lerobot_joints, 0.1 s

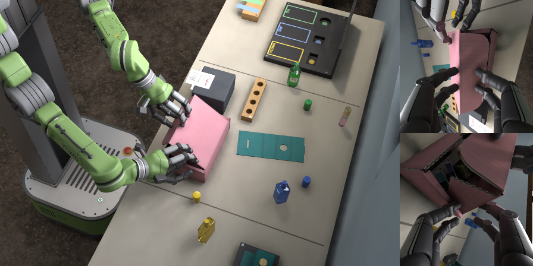R joints 21 -13 37 63 86 -85 -66, 565 -164 893, 58 67 -47, 21 44 87, 28, tips 18 -17 145, 18 27 148, -18 22 146, -18 -21 147. L joints -44 -22 60 67 5 -94 70, 492 -63 937, 57 -1 -82, -82 1 -57, 30, tips 19 23 146, 18 -23 147, -18 -23 147, -18 25 147. Torso joints 780. Base. Camera 852 -795 2094, -20 51 -83, 93 37 0
{"right_j1.pos": 21.4, "right_j2.pos": -13.2, "right_j3.pos": 37.2, "right_j4.pos": 63.2, "right_j5.pos": 85.6, "right_j6.pos": -84.9, "right_j7.pos": -65.6, "right_grip.pos": 22, "right_thumb_x.pos": 18.1, "right_thumb_y.pos": -17.3, "right_thumb_z.pos": 144.8, "right_index_x.pos": 18.4, "right_index_y.pos": 26.8, "right_index_z.pos": 147.8, "right_middle_x.pos": -18.4, "right_middle_y.pos": 21.7, "right_middle_z.pos": 146.2, "right_ring_x.pos": -18.4, "right_ring_y.pos": -21.5, "right_ring_z.pos": 146.5, "left_j1.pos": -43.8, "left_j2.pos": -22.3, "left_j3.pos": 60.4, "left_j4.pos": 66.7, "left_j5.pos": 5.0, "left_j6.pos": -94.2, "left_j7.pos": 70.4, "left_grip.pos": 24, "left_thumb_x.pos": 18.6, "left_thumb_y.pos": 22.8, "left_thumb_z.pos": 146.3, "left_index_x.pos": 18.4, "left_index_y.pos": -22.9, "left_index_z.pos": 146.9, "left_middle_x.pos": -18.4, "left_middle_y.pos": -22.9, "left_middle_z.pos": 146.7, "left_ring_x.pos": -18.4, "left_ring_y.pos": 24.8, "left_ring_z.pos": 146.8, "t1.pos": 780.2, "forward.pos": 0.0, "left.pos": 0.0, "turn_left.pos": 0.0}

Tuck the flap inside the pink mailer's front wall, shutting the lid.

{"right_j1.pos": 21.4, "right_j2.pos": -13.0, "right_j3.pos": 36.9, "right_j4.pos": 62.9, "right_j5.pos": 85.3, "right_j6.pos": -84.8, "right_j7.pos": -66.0, "right_grip.pos": 21, "right_thumb_x.pos": 18.2, "right_thumb_y.pos": -22.2, "right_thumb_z.pos": 146.2, "right_index_x.pos": 18.4, "right_index_y.pos": 20.4, "right_index_z.pos": 146.3, "right_middle_x.pos": -18.4, "right_middle_y.pos": 21.2, "right_middle_z.pos": 146.2, "right_ring_x.pos": -18.4, "right_ring_y.pos": -20.8, "right_ring_z.pos": 146.5, "left_j1.pos": -42.4, "left_j2.pos": -19.9, "left_j3.pos": 58.5, "left_j4.pos": 64.7, "left_j5.pos": 4.3, "left_j6.pos": -91.4, "left_j7.pos": 68.6, "left_grip.pos": 24, "left_thumb_x.pos": 18.7, "left_thumb_y.pos": 22.8, "left_thumb_z.pos": 146.3, "left_index_x.pos": 18.4, "left_index_y.pos": -22.1, "left_index_z.pos": 146.0, "left_middle_x.pos": -18.4, "left_middle_y.pos": -23.7, "left_middle_z.pos": 147.0, "left_ring_x.pos": -18.4, "left_ring_y.pos": 22.9, "left_ring_z.pos": 146.7, "t1.pos": 779.9, "forward.pos": 0.1, "left.pos": 0.1, "turn_left.pos": 0.0}
